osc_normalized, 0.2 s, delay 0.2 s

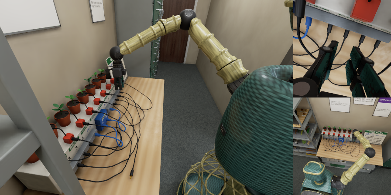R 811 -305 182, 0 0 -100, 7 -100 0, 28. Base. Camera 488 494 652, 13 -82 -55, -98 -17 3

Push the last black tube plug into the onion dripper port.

[-0.134, 0.298, 0.013, 0.009, 0.005, 0.247, 0.36, 0.000, 0.000, 0.000]
